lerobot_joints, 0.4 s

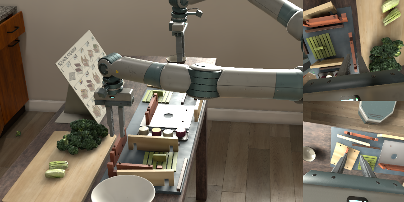R joints 118 41 -112 91 -70 87 -135, 644 -284 165, 0 0 -100, 0 100 0, 50. L joints 102 27 -106 54 104 -88 -65, 783 298 96, 0 0 -100, 100 1 0, 25. Torso joints 620. Base. Camera 303 1793 976, 20 -88 -44, -98 -20 -5
{"right_j1.pos": 117.7, "right_j2.pos": 41.4, "right_j3.pos": -111.9, "right_j4.pos": 91.1, "right_j5.pos": -70.0, "right_j6.pos": 86.9, "right_j7.pos": -134.8, "right_grip.pos": 39, "left_j1.pos": 102.3, "left_j2.pos": 27.4, "left_j3.pos": -105.9, "left_j4.pos": 53.8, "left_j5.pos": 104.5, "left_j6.pos": -88.2, "left_j7.pos": -64.7, "left_grip.pos": 20, "t1.pos": 619.6, "forward.pos": 0.0, "left.pos": 0.0, "turn_left.pos": 0.0}

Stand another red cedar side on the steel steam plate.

{"right_j1.pos": 117.7, "right_j2.pos": 41.4, "right_j3.pos": -111.9, "right_j4.pos": 91.0, "right_j5.pos": -70.0, "right_j6.pos": 87.0, "right_j7.pos": -134.8, "right_grip.pos": 39, "left_j1.pos": 101.5, "left_j2.pos": 27.6, "left_j3.pos": -105.9, "left_j4.pos": 54.4, "left_j5.pos": 104.1, "left_j6.pos": -87.3, "left_j7.pos": -64.2, "left_grip.pos": 20, "t1.pos": 619.6, "forward.pos": 0.0, "left.pos": 0.0, "turn_left.pos": 0.0}
